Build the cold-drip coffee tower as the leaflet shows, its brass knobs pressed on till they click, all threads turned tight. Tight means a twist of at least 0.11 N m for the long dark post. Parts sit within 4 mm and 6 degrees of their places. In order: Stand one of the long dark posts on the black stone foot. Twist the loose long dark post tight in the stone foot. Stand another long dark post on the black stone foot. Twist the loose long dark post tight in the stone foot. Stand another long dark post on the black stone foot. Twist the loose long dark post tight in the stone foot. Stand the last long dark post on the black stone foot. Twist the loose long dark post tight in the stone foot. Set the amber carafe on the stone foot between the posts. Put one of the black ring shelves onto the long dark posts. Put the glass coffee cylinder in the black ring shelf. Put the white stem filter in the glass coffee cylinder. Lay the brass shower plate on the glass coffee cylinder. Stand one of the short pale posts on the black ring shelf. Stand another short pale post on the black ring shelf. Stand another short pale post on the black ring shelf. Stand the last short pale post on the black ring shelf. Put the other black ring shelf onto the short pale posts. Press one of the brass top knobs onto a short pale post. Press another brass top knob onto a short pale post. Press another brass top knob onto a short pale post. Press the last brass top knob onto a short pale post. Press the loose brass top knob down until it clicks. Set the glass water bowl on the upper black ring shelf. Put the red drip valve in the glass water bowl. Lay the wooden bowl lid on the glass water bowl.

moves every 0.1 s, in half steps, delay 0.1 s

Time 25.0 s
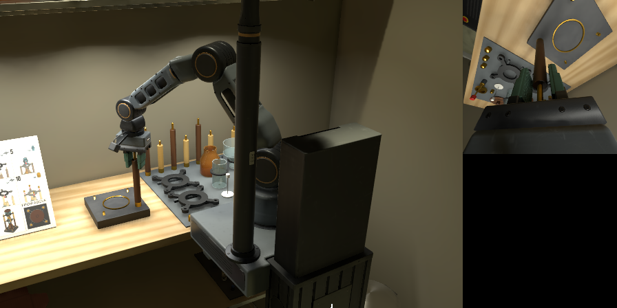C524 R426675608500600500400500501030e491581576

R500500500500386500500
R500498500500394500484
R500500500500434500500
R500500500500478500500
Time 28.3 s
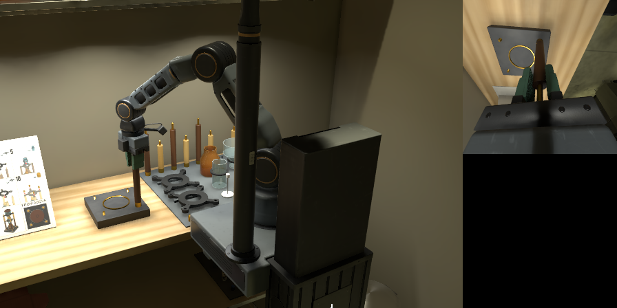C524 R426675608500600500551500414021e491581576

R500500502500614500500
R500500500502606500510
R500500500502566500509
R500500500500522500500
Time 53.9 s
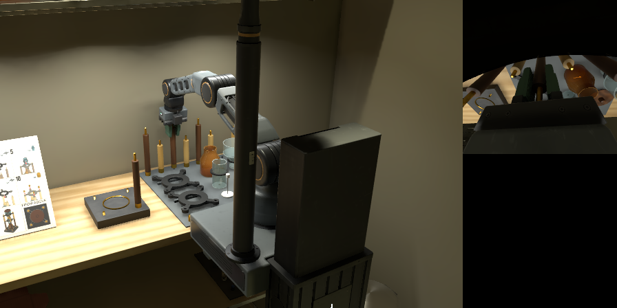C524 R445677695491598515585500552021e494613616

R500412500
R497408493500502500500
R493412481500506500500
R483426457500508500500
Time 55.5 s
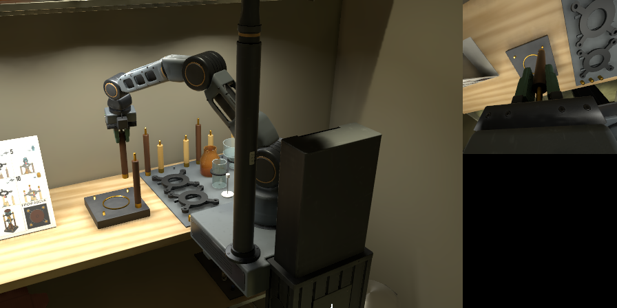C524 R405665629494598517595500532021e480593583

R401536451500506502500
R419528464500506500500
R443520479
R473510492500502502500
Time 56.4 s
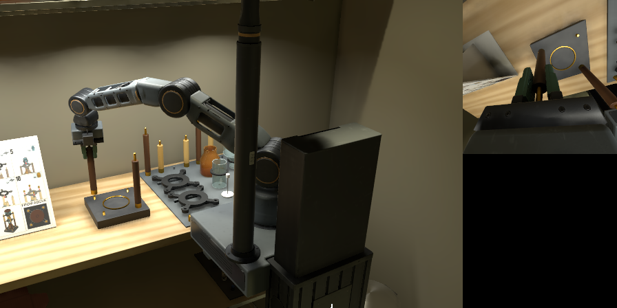C524 R386672620494598517596501528021e467608581

R500508502
R500510500
R500510500
R500510500
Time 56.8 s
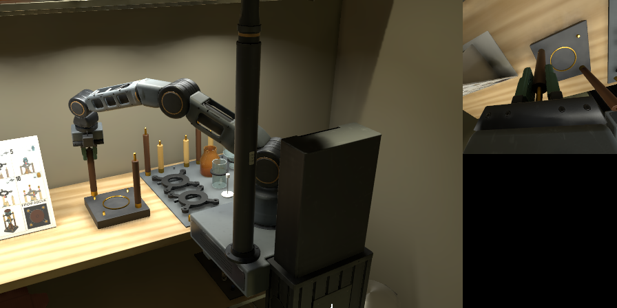C524 R386674620495598516596501528021e466609581

R500510500
R500510500
R500510500
R500510500
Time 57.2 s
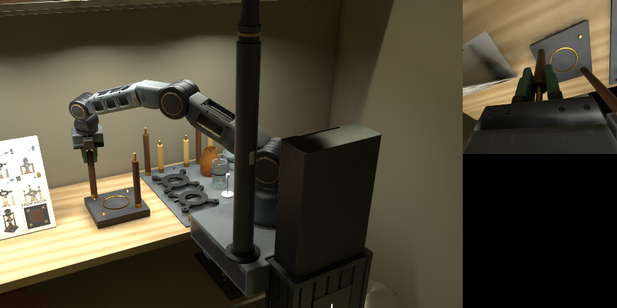C524 R386676620495598516596501528021e466610582

R502512500
R502516500
hold
R500500500
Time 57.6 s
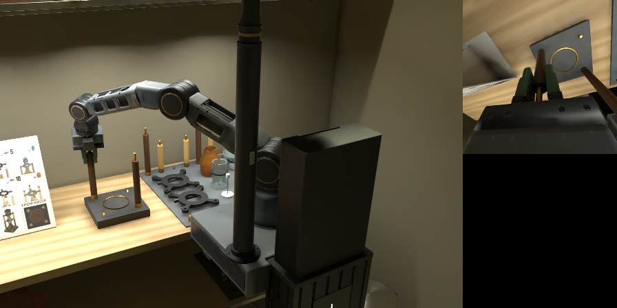C524 R386676620494598517596501528021e466610582

hold
hold
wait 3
R502500502500500500511
hold
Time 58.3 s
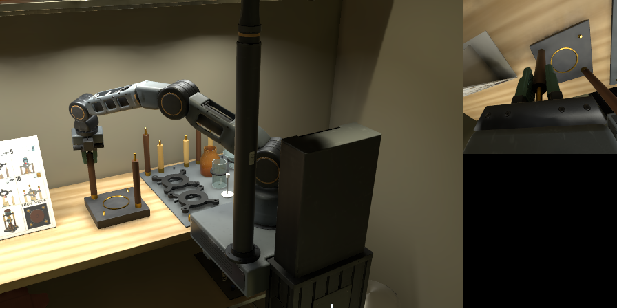C524 R386676620494598517596501528021e466610582

hold
hold
R500500500
hold
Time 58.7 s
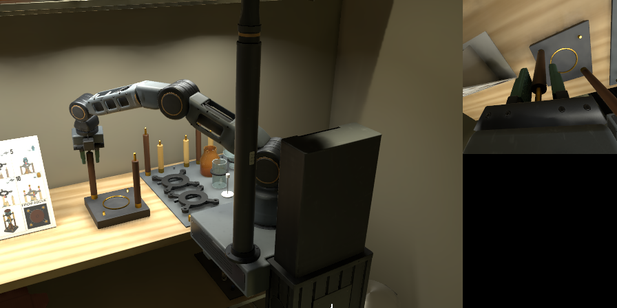C524 R386676621494598517596501528032e466610582

R500500498498490500500
R500498498492468497500
R500496498489444494500
R500494498485422490500
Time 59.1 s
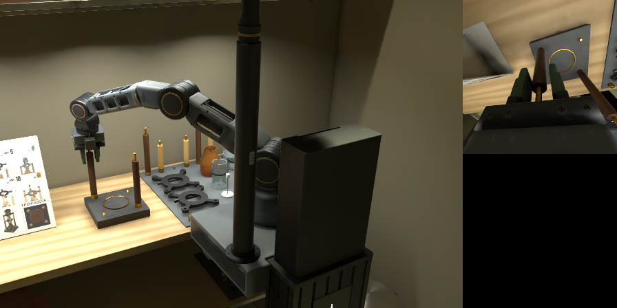C524 R386676620494599510587500550032e466611583

R500494498484416487500
R500494498487432490500
R502498498493454493500
hold
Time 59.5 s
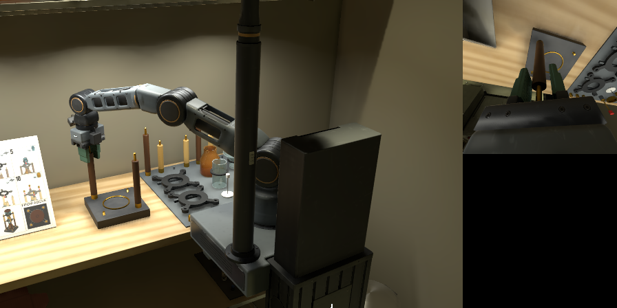C524 R387675620499600500551501586032e464617586

R500500500
R500498500500500500500
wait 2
R500500502500500500483
hold
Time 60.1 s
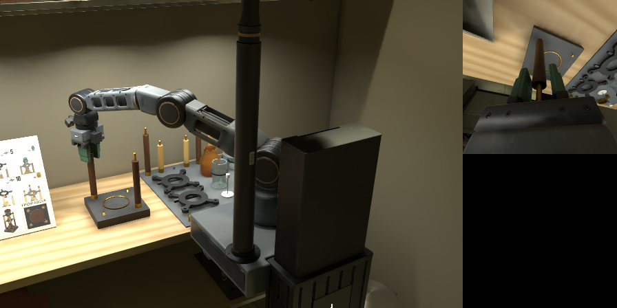C524 R387675620499600500549501587032e464618586

hold
R500500500500508500500
R500500500500544500500
R500500500500582500500
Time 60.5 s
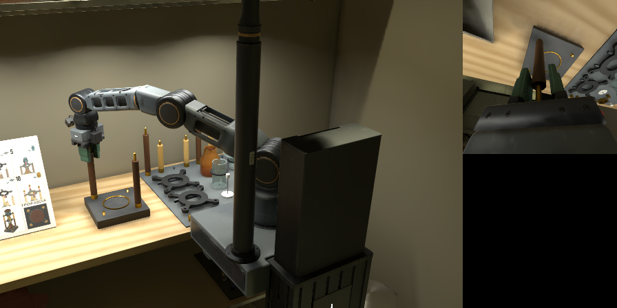C524 R386675619499600499555501583022e464618586

R502500502500600500500
R502500502500604498500
R502500502500604498500
R502500502500604500500
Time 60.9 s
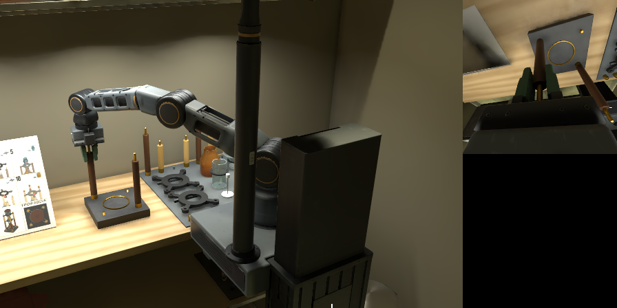C524 R386675619500600499595501532021e464618586

R502500502500604500500
R500500502500604498500
R500500502500604498500
R500500502500604498500
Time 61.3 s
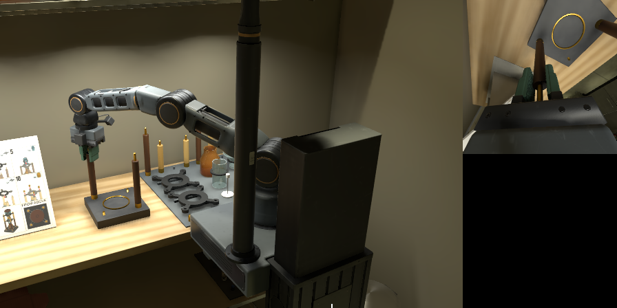C524 R386675619499600499589500455021e464618586

R500500502500604498500
R500500502500602500500
R500500502500602500500
R500500502500596498510
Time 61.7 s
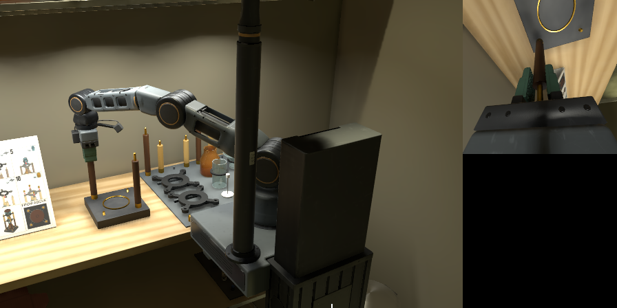C524 R387675619499600499521499402021e464618586

R500500502500560498509
R500500502500520500500
hold
R500500502500500500500
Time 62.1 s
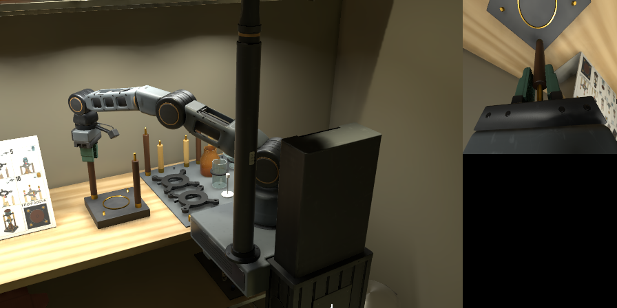C524 R387675620500600499484499401029e464619586

hold
R500500500500492500500
R500500500500450500500
R500500500500406500500
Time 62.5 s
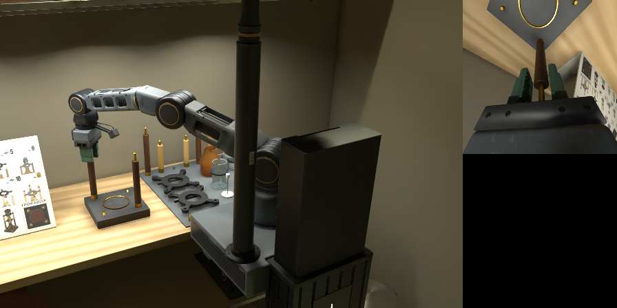C524 R386675620500600499491499400030e464619586

R500500498500388502500
R502500500500386502500
R502498500500384500500
R500500500500384500500
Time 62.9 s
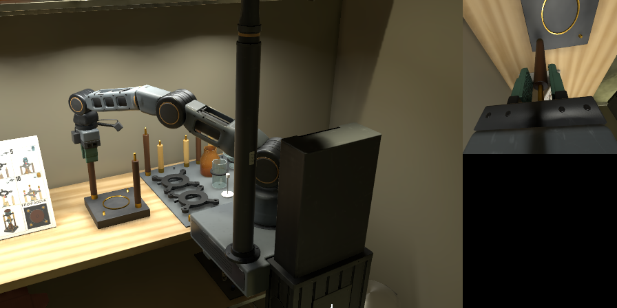C524 R387675620499600499569500428030e464618586

R500500500500384500500
R500500500500386500500
R500500500500386500500
R500500500500384500500
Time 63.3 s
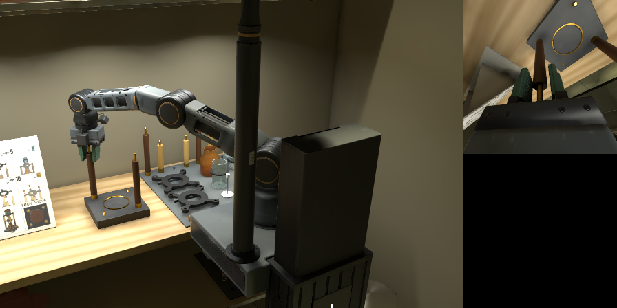C524 R387675620500600500600500496030e464618586

R500500500498384500500
R500500500498384500500
R500500500500386502500
R502500500500386502500
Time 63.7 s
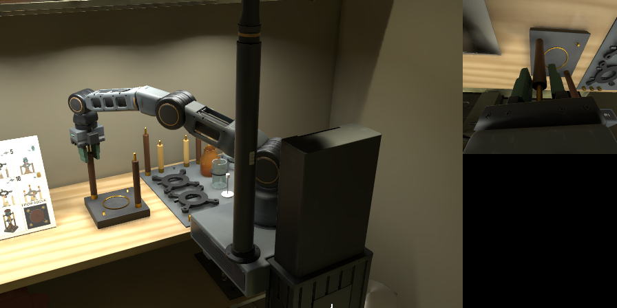C524 R386675620500600499566501576030e464619586

R502498500500384500500
R500500500500384500500
R500500500500384502500
R500500500500384502500
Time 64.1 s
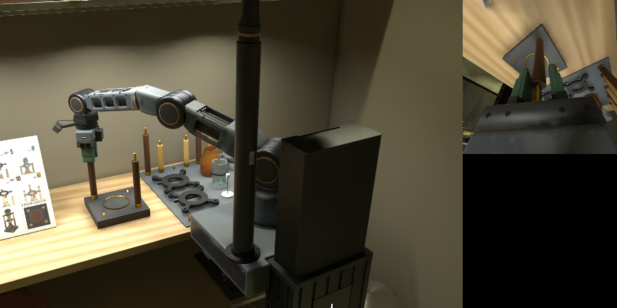C524 R387675620500600499472501596030e464618586

R500500500500386500500
R500500500500386500500
R500500500500384500500
R500498500500384502500
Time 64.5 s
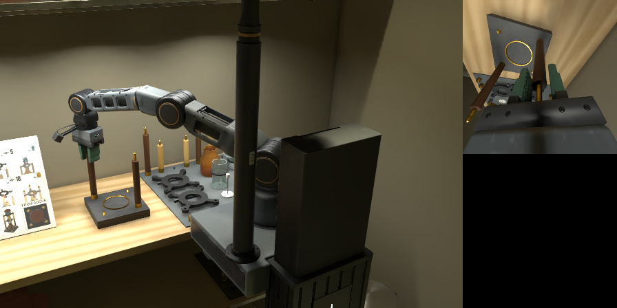C524 R387675620500600499408500539030e464619586

R500500500500386502500
R500500500500386500500
R500500500500384500500
R500500500500392502484
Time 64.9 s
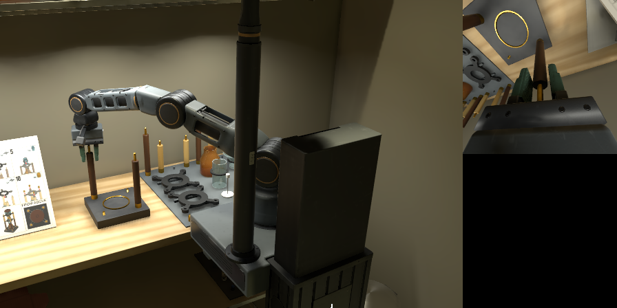C524 R387675620500600499411500454030e464619586

R502500500500434502500
R502498502500478500500
hold
R500500500
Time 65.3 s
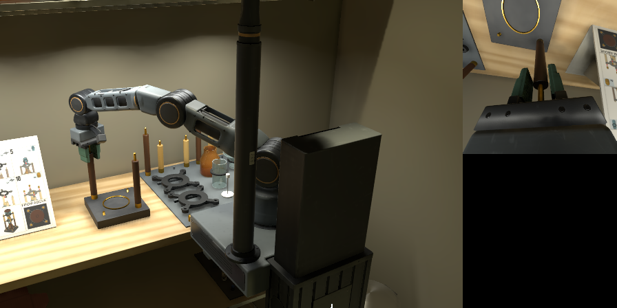C524 R386675619500600499437499422022e464619586

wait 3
R502500502500500500504
hold
hold
R502500502500550500500
R502500502500600500500
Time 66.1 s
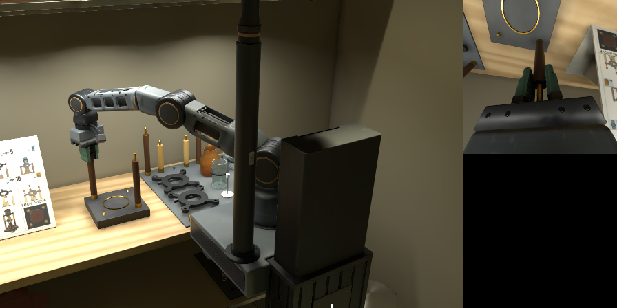C524 R386675619500600499433499426021e464618586

R502500502500616498500
R502500502500616498500
R502502502500616498500
R502502502500618498500
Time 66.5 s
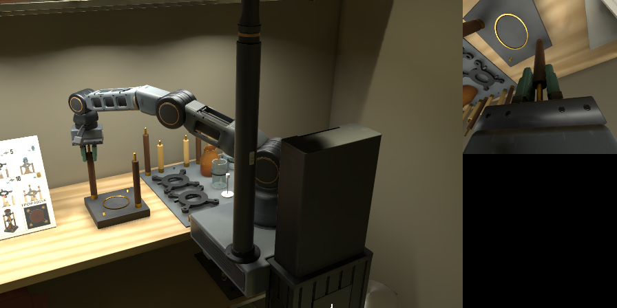C524 R386675619499600499400499503021e464618586

R502502502500618498500
R502500502500618498500
R502500502500618498500
R500500502500616498500
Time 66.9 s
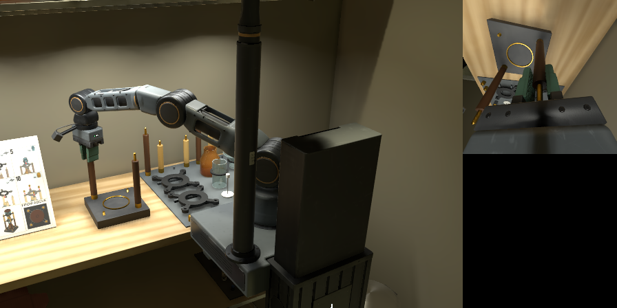C524 R387675619499600499439500580021e464618586

R500500502500616498500
R500500502500618498500
R500500502500618498500
R500500502500618500500
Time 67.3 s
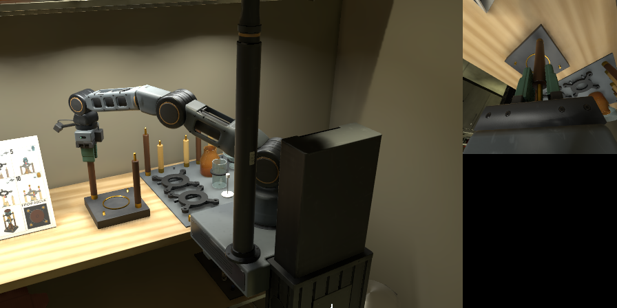C524 R387675619499600500512500599021e464618586

R500500502500618500500
R500500502500616500500
R502500502500616500500
R501500504500618500500
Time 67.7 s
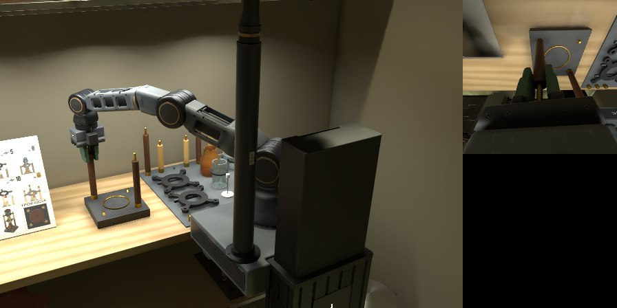C524 R387675619499600500584501554021e464618585

R501500504500618500500
R502500502500618498500
R502500502500618498500
R502500502500616500500
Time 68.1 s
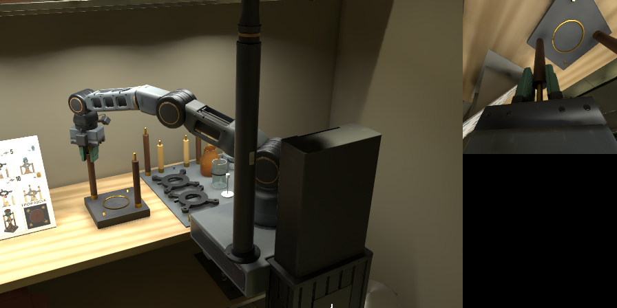C524 R386675619499600500595500468021e464618585

R502500502500616500500
R502500502500618498500
R502500502500618498500
R502500502500610500510
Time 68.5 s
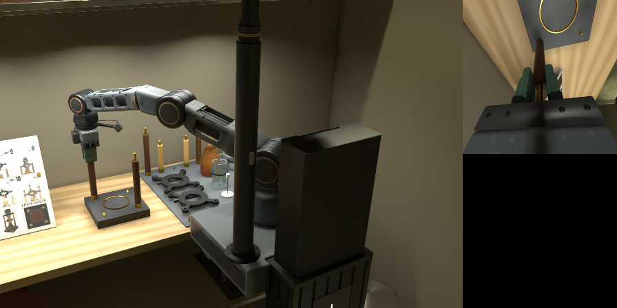C524 R386675619499600500525500403021e464618586

R502500502500568500509
R502500502500524500500
hold
hold
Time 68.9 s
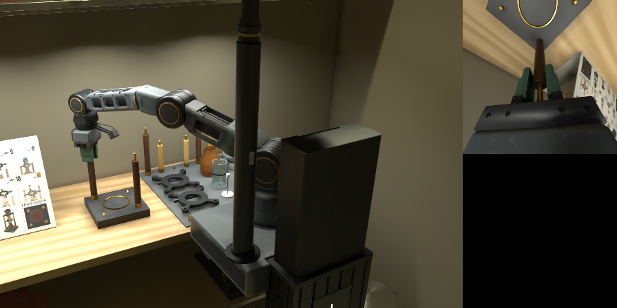C524 R387675620499600500484500401031e464618586

hold
R500500500500492500500
R500500500500452500500
R500500500500408500500
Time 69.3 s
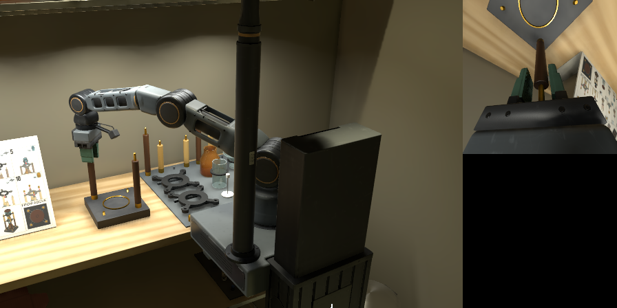C524 R387675620499600500491500400030e464618586

R500500500500388500500
R500500500500384500500
R500500500500384500500
R500500500500386500500
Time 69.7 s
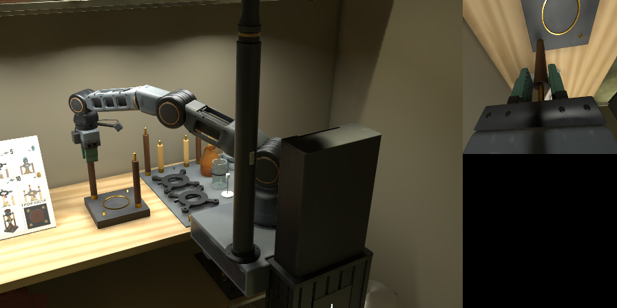C524 R386675620499600500569500427030e464618586

R500500500500386500500
R502500500500384500500
R502500500498384500500
R500500500498384500500
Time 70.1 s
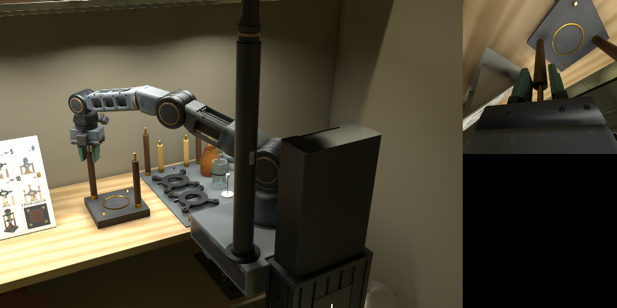C524 R387675620500600500600500507030e464619586

R500500500500384500500
R500500500500386502500
R500500500500386502500
R500500500500384500500
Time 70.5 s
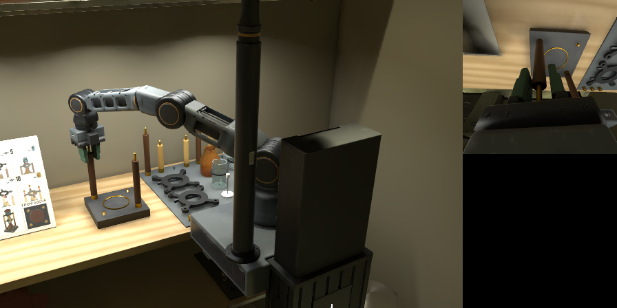C524 R387675620500600499566501575030e464619586

R500498500500384500500
R500500500500386500500
R500500500500386502500
R500500500500384502500
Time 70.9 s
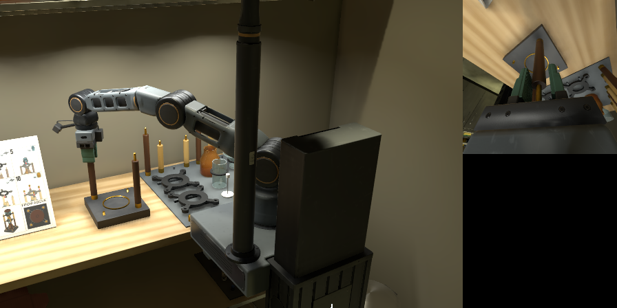C524 R387675620500600499473501596030e464619586

R502498500500384500500
R502500500500384500500
R500500500500384500500
R500500500500386500500
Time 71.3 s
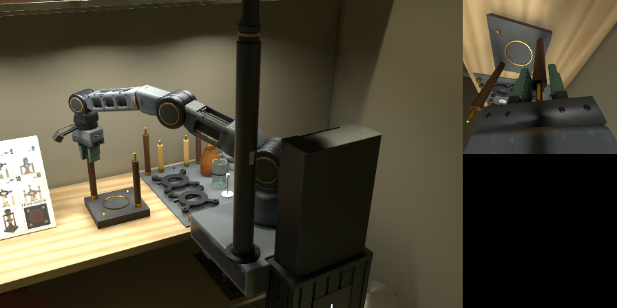C524 R387675620500600499408500540030e464619586

R500500500500386502500
R500500500500384502500
R500500500500384500500
R500500500500394500484
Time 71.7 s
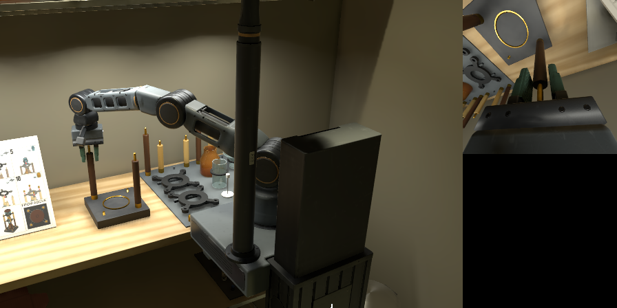C524 R387675620500600499411499454030e464619586

R500500500500434500500
hold
hold
hold
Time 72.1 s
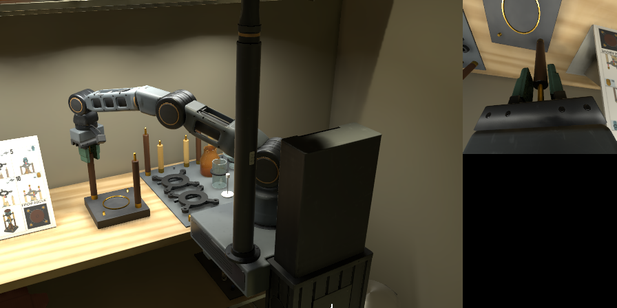C524 R386675619500600500436500423022e464619586

hold
R502500502500500500500
hold
R502500502500500500504
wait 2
R502500502500550500500
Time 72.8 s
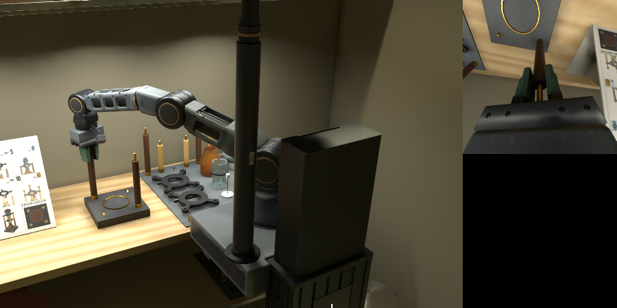C524 R386675619500600499436499423021e464619586

R502500502500598500500
R502500502500614500500
R502500502500618500500
R500500502500618498500
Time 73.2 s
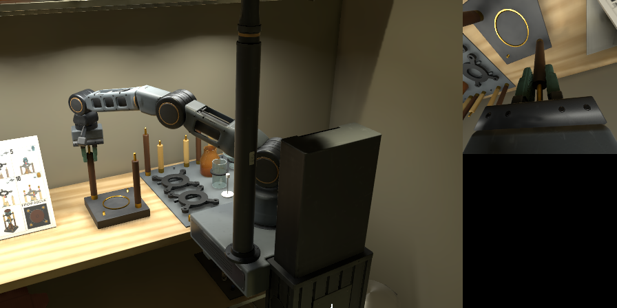C524 R386675619499600499402499481021e464618586

R500500502500616498500
R502500502500616500500
R502500502500618498500
R500500502500618498500
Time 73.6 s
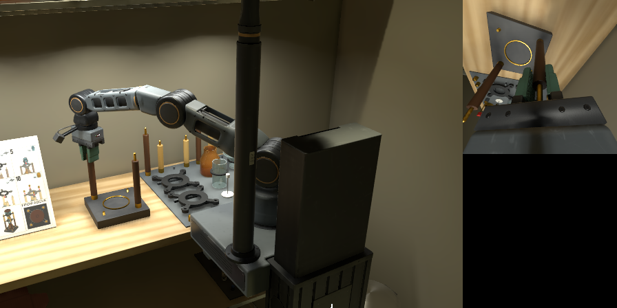C524 R386675619499600499431500572021e464618586

R502500502500616498500
R502500502500616498500
R500500502500618498500
R500500502500618498500
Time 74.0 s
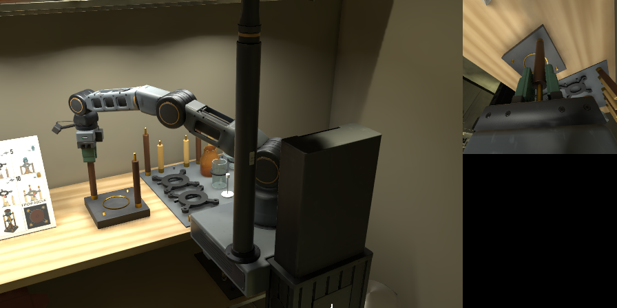C524 R387675619499600499501501600021e464618586

R500500502500616500500
R500500502500616500500
R500500502500618500500
R502500502500618500500
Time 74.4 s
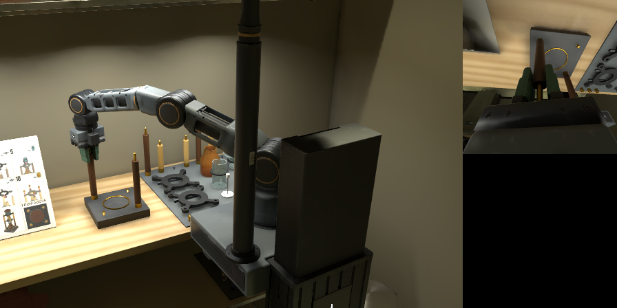C524 R387675619499600499578501562021e464618586

R502500502500616498500
R501500504500616498500
R502500502500618498500
R502500502500618498500
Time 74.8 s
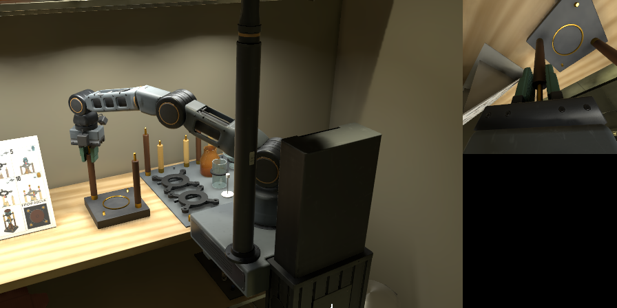C524 R386675619499600499595500468021e464618586

R502500502500616498500
R502500502500616498500
R502500502500618498500
R502500502500618498500
